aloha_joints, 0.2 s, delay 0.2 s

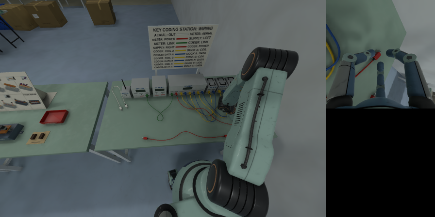R joints 33 51 112 88 -43 43, 295 -427 61, -23 -70 -67, -93 -4 36, 31, tips 0 -23 147, 20 12 147, -20 12 147. Torso joints 307. Base. Head -11 56. Camera 39 196 767, 54 -11 -83, -19 -98 0
[0.583, 0.884, 1.951, 1.533, -0.748, 0.750, 0.22, 0.000, -0.023, 0.147, 0.020, 0.012, 0.147, -0.020, 0.012, 0.147, 0.307, 0.000, 0.000, 0.000, -0.196, 0.983]

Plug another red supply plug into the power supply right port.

[0.604, 0.939, 1.918, 1.508, -0.753, 0.786, 0.21, 0.000, -0.023, 0.147, 0.020, 0.012, 0.147, -0.021, 0.012, 0.147, 0.307, 0.000, 0.000, 0.000, -0.196, 0.983]
